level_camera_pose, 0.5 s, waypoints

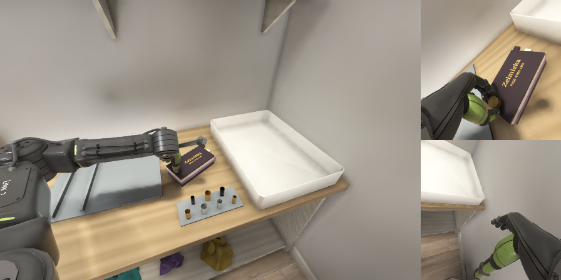R 418 303 126, 0 100 0, 39 0 92, 96, tips 15 -12 123, 21 106 124, 4 106 125, -13 107 122, -28 104 102. L -132 475 454, -1 100 0, 26 0 -97, 20, tips 15 -29 124, 24 -64 126, 6 -64 124, -10 -40 61, -21 -40 55. Base. Camera 545, 0 61 79, 100 0 0
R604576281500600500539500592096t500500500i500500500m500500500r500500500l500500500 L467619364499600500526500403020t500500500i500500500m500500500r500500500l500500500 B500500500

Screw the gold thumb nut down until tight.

R604576282500600500539500592096 L467619363500600500447500415006t501484495i498510497m500506498r500499496l500499497
